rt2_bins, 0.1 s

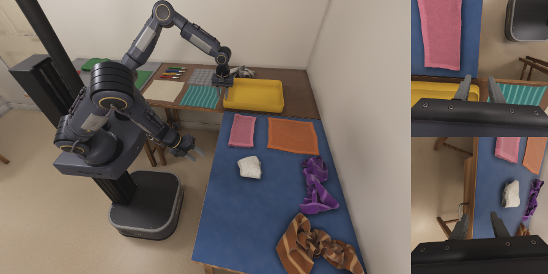R 457 -80 897, 62 9 -78, 77 11 63, 44. L 539 297 967, 0 0 -100, -100 9 0, 33. Base. Camera 597 -612 1589, -13 68 -72, 99 13 -5

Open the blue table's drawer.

0 128 128 128 128 128 128 153 128 128 128 128 128 128 178 128 128 128
